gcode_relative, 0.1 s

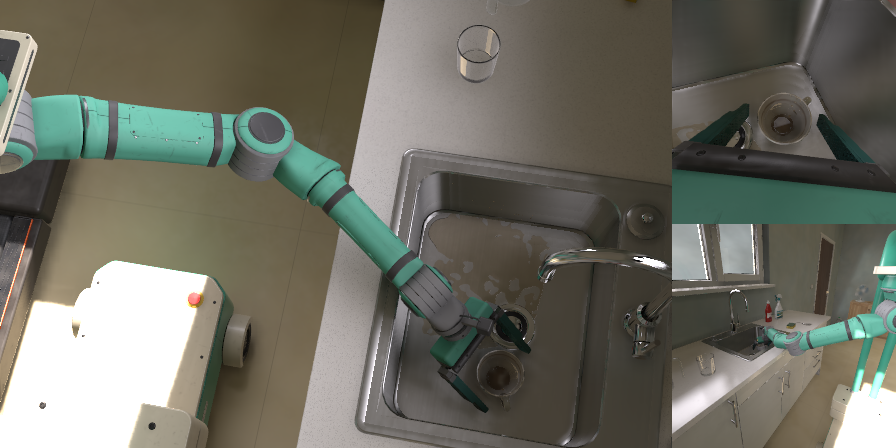R -107 -867 785, -30 -58 -76, -89 46 0, 127. Camera -446 -751 2585, 31 13 -94, 19 -98 -7

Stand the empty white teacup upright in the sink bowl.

G91 G1 X0.0 Y0.0 Z0.0 A0.0 B0.0 C0.0 S128.0
